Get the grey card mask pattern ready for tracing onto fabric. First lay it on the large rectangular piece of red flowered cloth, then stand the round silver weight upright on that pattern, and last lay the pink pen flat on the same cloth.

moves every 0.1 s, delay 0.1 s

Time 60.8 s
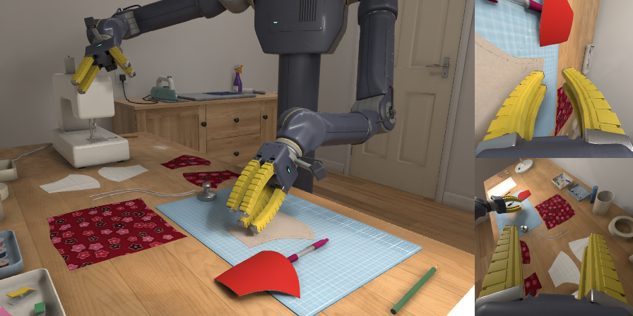C515 R414509487523554419405531493110e393462619 L504566398448558437464418455031e596534496

hold
L500505500
L500512500
L500515500
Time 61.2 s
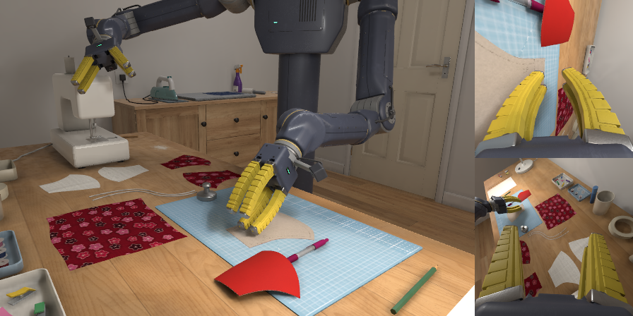C515 R414509487523554419405531493110e393462619 L504568398449558436464418455031e596534496

L501515500
L501515499500500500500
L500512499
L500510499
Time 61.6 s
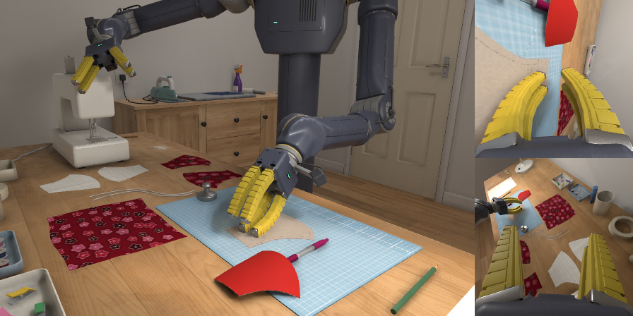C515 R414509487523554419405531493110e393461619 L505569398448557436464418455027e596534497

L500509499
L503509502
L508510506
L514511511
